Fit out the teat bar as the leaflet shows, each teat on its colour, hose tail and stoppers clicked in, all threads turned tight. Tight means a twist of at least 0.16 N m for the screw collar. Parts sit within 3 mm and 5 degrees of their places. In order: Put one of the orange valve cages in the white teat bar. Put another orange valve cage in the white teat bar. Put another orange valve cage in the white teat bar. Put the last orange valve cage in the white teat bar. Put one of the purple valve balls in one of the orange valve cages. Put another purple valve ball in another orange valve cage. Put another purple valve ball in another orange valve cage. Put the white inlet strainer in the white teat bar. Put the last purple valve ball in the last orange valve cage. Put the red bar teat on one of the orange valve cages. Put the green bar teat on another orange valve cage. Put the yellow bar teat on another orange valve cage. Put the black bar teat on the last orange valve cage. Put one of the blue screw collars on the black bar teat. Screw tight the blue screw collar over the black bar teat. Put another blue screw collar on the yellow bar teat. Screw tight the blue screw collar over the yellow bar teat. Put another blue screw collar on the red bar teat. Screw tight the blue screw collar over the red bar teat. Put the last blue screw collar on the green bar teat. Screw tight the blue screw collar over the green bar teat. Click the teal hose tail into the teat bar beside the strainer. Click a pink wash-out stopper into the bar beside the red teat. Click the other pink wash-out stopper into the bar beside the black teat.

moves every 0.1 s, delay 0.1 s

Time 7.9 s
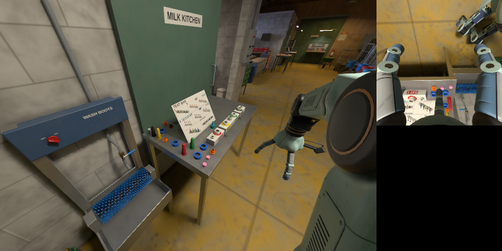C534 R594607343500600500406500465142t500418647i571541647m429541647e551516273

hold
R500499500
Re499504499
Re498509498
Re497513497
Re496514497
R500499500e496516497
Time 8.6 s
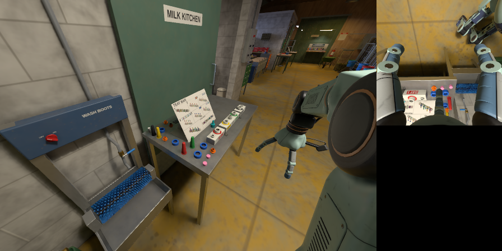C534 R594602342500600500407500465142t500418647i571541647m429541647e550515271

Re496517497
Re496517498
R500500500e496515499
R500501500e497513500
Re498509500
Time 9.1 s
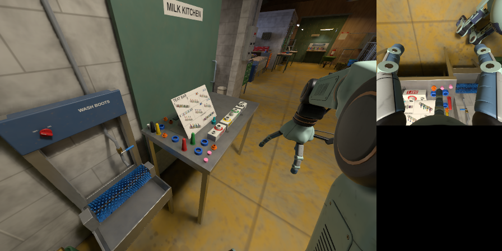C534 R595593341500600500406500465142t500418647i571541647m429541647e548515269

hold
hold
hold
hold
hold
hold
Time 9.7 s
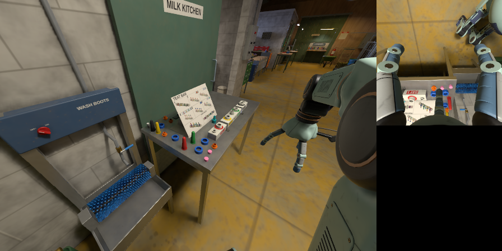C534 R595592340499600500407500465142t500418647i571541647m429541647e548515268

B501498501
B501496503
B502493504
B503490506
B504487507
B505485509
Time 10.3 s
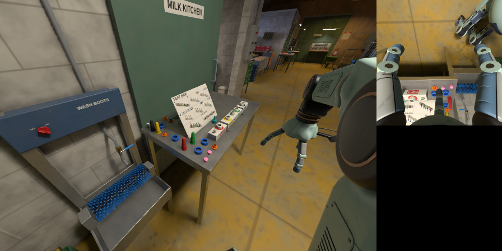C534 R595591340500600500407500465142t500418647i571541647m429541647e549515269

B506483510
B506481511
B507479512
B508477514
B509474516
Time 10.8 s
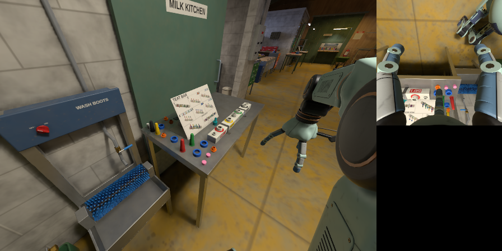C534 R595592340500600500407500465142t500418647i571541647m429541647e548515268

B509472517
B510471517
B511469518
B511467520
B511466521
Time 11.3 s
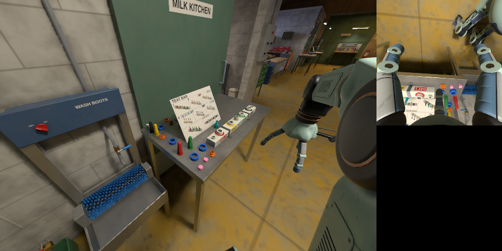C534 R595592340500600500407500465142t500418647i571541647m429541647e548515268

B512464521
B513463522
B513463522
B513462523
B513461523
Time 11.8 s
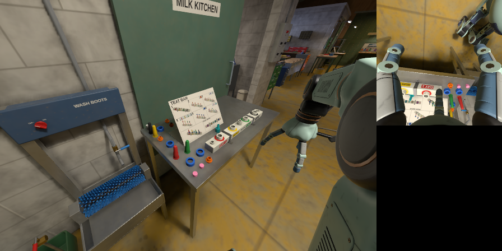C534 R595592340500600500407500465142t500418647i571541647m429541647e550515270

B513460524
B514460524
B514461523
B514460524
B513460524
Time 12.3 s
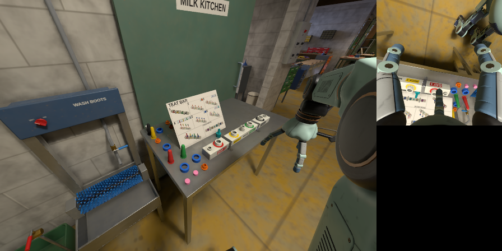C534 R595591340500600500407500465142t500418647i571541647m429541647e548515268

B513461523
B513461523
B513461523
B513462523
B512464521
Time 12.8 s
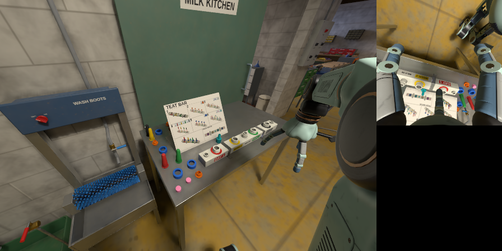C534 R595592340500600500407500465142t500418647i571541647m429541647e549515269

B512465521
B511467520
B511468520
B511469518
B510471517
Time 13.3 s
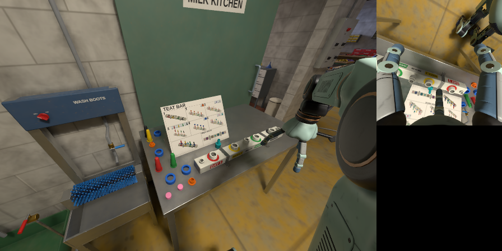C534 R595592340500600500407500465142t500418647i571541647m429541647e548515268

B509473516
B508476515
B507477514
B507479512
B506481511
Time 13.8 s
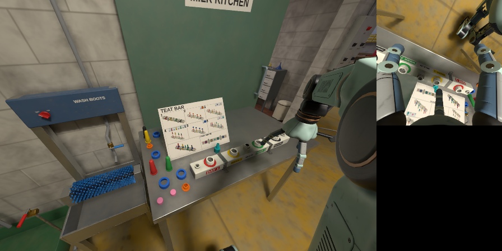C534 R595592340500600500407500465142t500418647i571541647m429541647e548515268

B506484510
B505487508
B504489506
B502491505
B501493504
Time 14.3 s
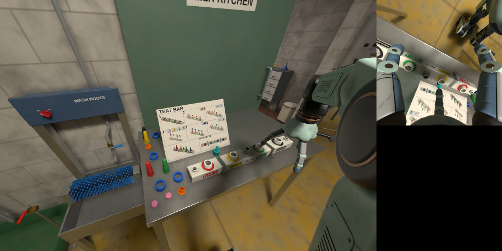C534 R595592340500600500407500465142t500418647i571541647m429541647e548515268

hold
B502498501
B509496500
B519491500
B530485500
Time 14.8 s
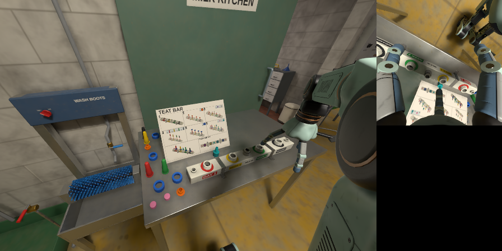C534 R595591341500600500407500465142t500418647i571541647m429541647e548515269

B541480500
B548477499
B555474499
B558472499
R500501502 B556473499
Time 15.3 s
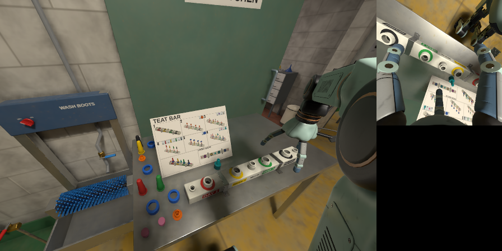C534 R595592340500600500407500465142t500418647i571541647m429541647e548515268

B554474499
B550476500
B543480500
B533484500
B522489499
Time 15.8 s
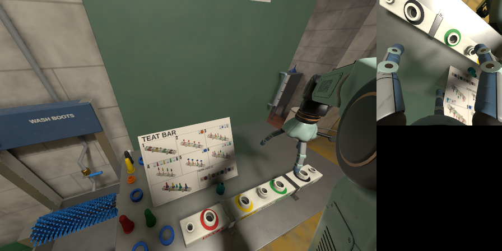C535 R595592340499600500407499465142t500418647i571541647m429541647e548515269

B510495500
hold
hold
hold
hold
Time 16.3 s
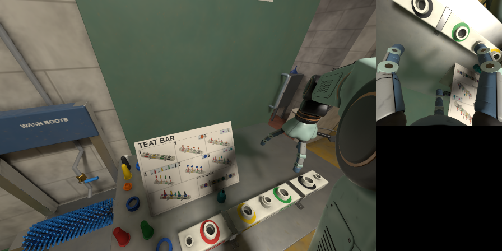C534 R595592340500600500407500465142t500418647i571541647m429541647e548515268

hold
hold
R497491501t500502500i498499500m502499500
R492480503t500512500i490494500m510494500
R481473505i490494500m510494500
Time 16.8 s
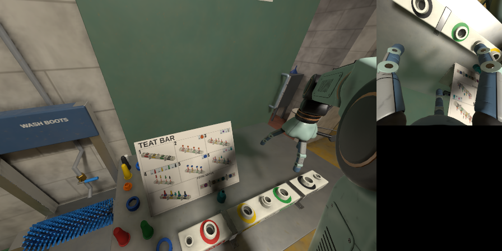C534 R593588341500600500407500464138t500423647i567538647m433538647e548514267

R470471509t500510499i491495499m509495499
R462473512t500507499i491495499m509495499
R457475514t500505500i490495500m510495500
R454479515500500500500t500505500i489494500m511494500
R452481516t500506500i489494500m511494500
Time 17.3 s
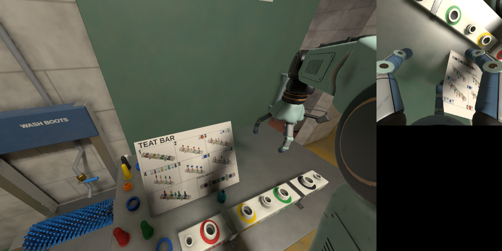C534 R575574346500600500407500465108t500435646i552530647m448530647e545514265

R452484516t500508500i490494500m510494500
R453486517t500509500i490494500m510494500
R452488517t500509500i490494500m510494500
R451489517t500509500i490494500m510494500
R450491517t500508500i490494500m510494500
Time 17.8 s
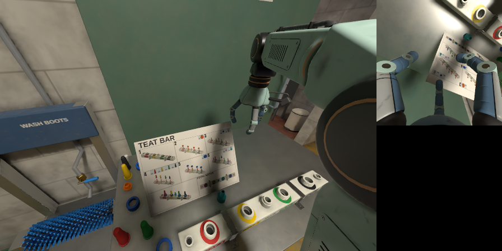C534 R546565356501600500407501464072t500449646i535521647m465520647e544515270

R451494517t500512500i490494500m510494500
R449496518t500512500i496497500m504497500
R449498518t500512500i496497500m504497500
R450501517t500512500i497498500m503498500
R450504516t500510498i485492495m515492495
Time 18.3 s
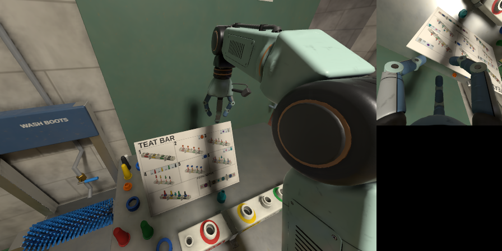C534 R518563365501600500407501464046t500467647i526515647m474515647e538521283

R450508516t500503500i498499500m502499500
R451512516t500512496i485492494m515492494
R452517515t500500501i505503502m495503502
R454521514
R455526514
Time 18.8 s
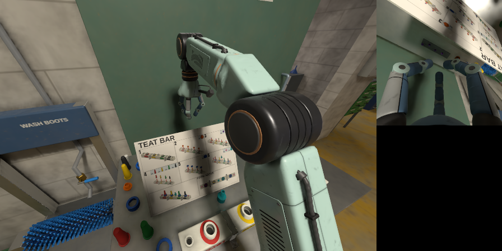C534 R494569372501600500407501464028t500476645i518510645m482510645e526532297

R458530513
R460534512
R463535511
R465539510
R467540510
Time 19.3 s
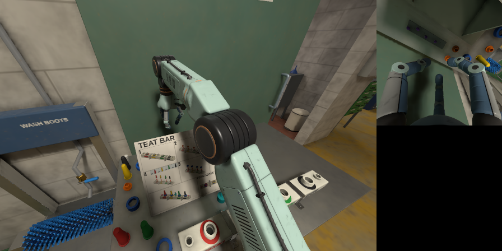C534 R472587378501600499407500464039t500472647i523514646m477514646e514547307

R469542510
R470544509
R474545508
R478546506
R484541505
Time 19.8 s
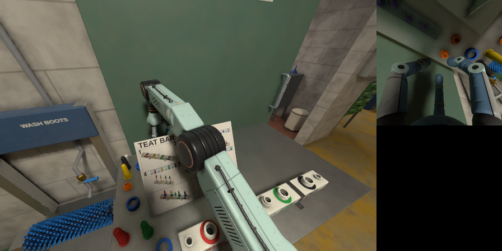C534 R457611383501600499407500464039t500472647i524514646m476514646e505562313

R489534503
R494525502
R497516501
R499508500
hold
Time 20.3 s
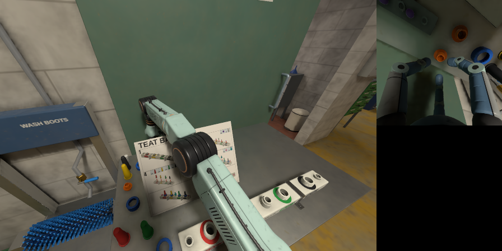C534 R452626384500600500407500464039t500472647i524514646m476514646e503566314

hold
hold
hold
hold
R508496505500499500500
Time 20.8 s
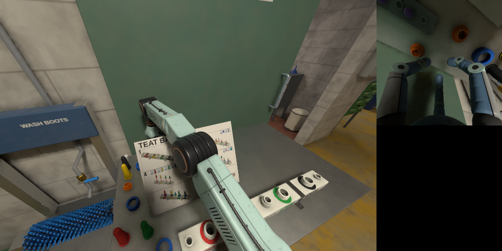C534 R452626384500600500407500464039t500472647i524514646m476514646e503565313

R517493510500497500500
R524494513500495500500
R526497515500495500500
R519502511500496500500
R510507506500497500500
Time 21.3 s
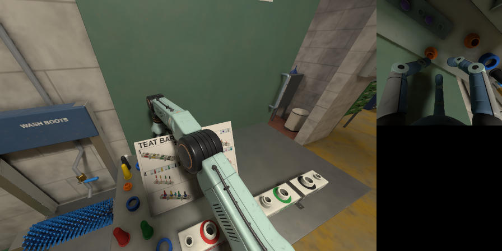C534 R463624390500600500409500458039t500472647i524514646m476514646e508564316

R504505502
R501502500
hold
hold
R502508502t500505500i496498500m504498500
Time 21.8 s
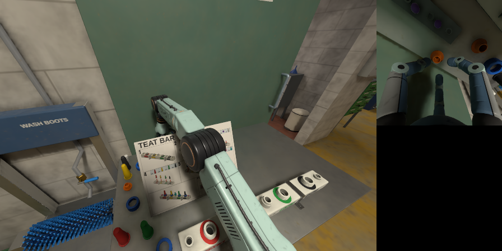C534 R464626391500600500410500456039t500472647i524514646m476514646e509564316

R503516504
R503520503t500505500i496498500m504498500
R501519501t500505500i496497500m504497500
R500514500501500500500t500505500i496497500m504497500
R500509500t500505500i496497500m504497500
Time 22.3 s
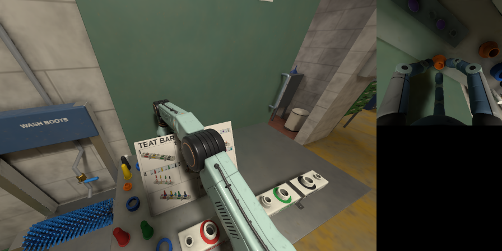C534 R465634392500600500410500457026t500480647i518511647m482511647e509565317

R500504500t500505500i496498500m504498500
Rt500505500i496498500m504498500
Rt500501499i498499499m503499499
Rt500504497i494496496m507496496
R500499500t500507496i490494494m511494494
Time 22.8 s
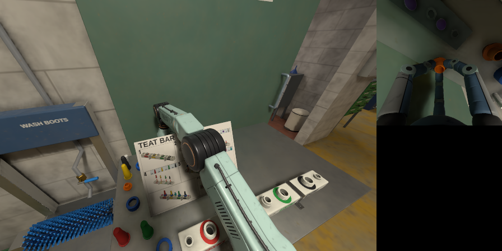C534 R465636392500600500410500457018t500483646i515508646m485509646e509565317

R502490500t500509496i489494494m511494494
R507481501
R520477503m510494495
R535477505
R546480507499499500500
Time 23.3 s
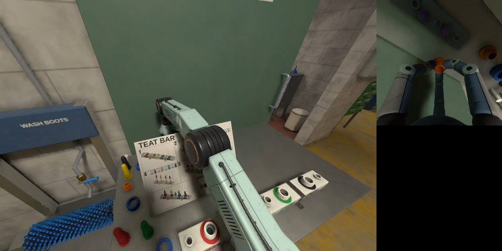C534 R474626393500600501410500457017t500484646i515508646m485508646e514558316

R550485508
R552489509500499500500
R553491508
R552491508
R552491509500499499500
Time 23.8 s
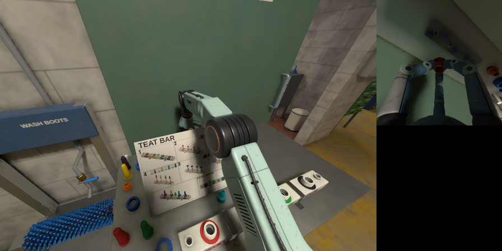C534 R504620398499600500411500455017t500484646i515508646m485508646e528549315

R552491510
R552490509
R553489508500499500500
R553489506
R553489503
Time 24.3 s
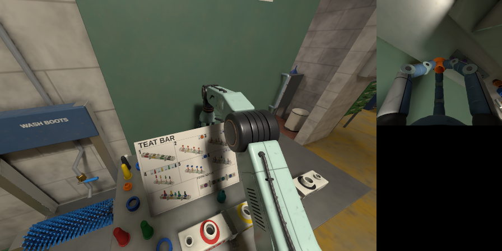C534 R533614403499600500412500453017t500484646i515508646m485508646e540547316

R552489498
R552489491
R549490484500501499500
R544493474500502499500
R539495465500502499500
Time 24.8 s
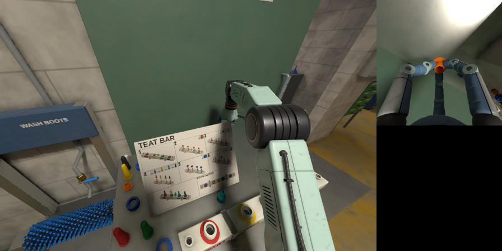C534 R557610396500600501411500455017t500484646i515508646m485508646e550539309

R534496458499503500500
R530498454499503500500
R525499452499503499500
R522499452500503499500
R520500451500504500500
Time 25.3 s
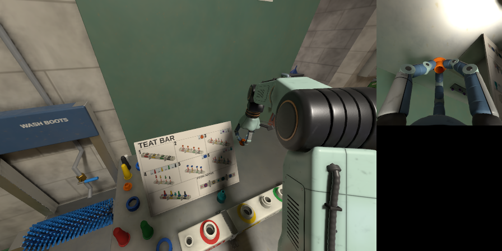C534 R573609372500600501409500459017t500484646i515508646m485508646e552524290

R520500449499504500500
R519499450499503499500
R518499450499503499500
R518499450499504500500
R518500450499504500500
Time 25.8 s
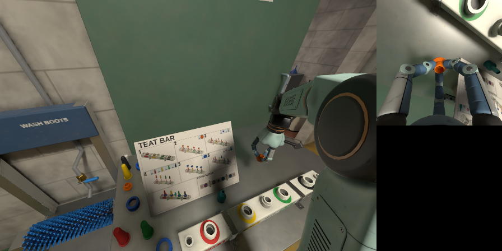C534 R584608342500600501406500467017t500484646i515508646m485508646e548515270

R519501449499504500500
R518503451499504500500
R516506458499503500500i490495495m510493494
R513509467499502499500
R508510479
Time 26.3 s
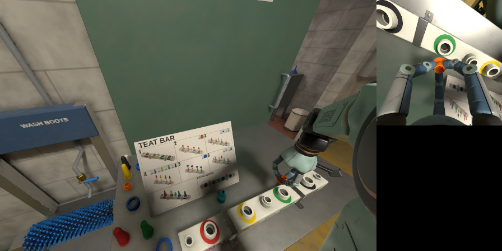C534 R592611321500600501404500472017t500484646i515508646m485508646e542513259

R504510489499501500500
hold
R501502500
hold
R500500500
hold
